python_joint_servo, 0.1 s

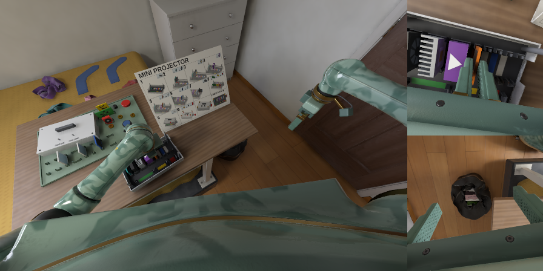R joints 36 69 -43 99 103 -102 20, 400 -441 980, 0 0 -100, -56 83 0, 110. L joints 17 24 -42 105 51 -115 -70, 392 183 863, 23 13 -96, 47 -88 0, 9. Torso joints 445. Base. Head -8 60. Camera 100 -9 1465, 49 -7 -87, -13 -99 0
right.servo_j([0.621, 1.207, -0.758, 1.724, 1.796, -1.773, 0.354])
right.gripper.move(0.110)
left.servo_j([0.291, 0.418, -0.731, 1.840, 0.887, -2.014, -1.228])
left.gripper.move(0.009)
torso.move(0.445)
base.move(0.000, 0.000, 0.000)
head.move(-0.133, 1.052)

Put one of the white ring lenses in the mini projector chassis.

right.servo_j([0.622, 1.207, -0.759, 1.725, 1.795, -1.774, 0.356])
left.servo_j([0.297, 0.464, -0.650, 1.931, 1.038, -2.147, -1.209])
left.gripper.move(0.010)
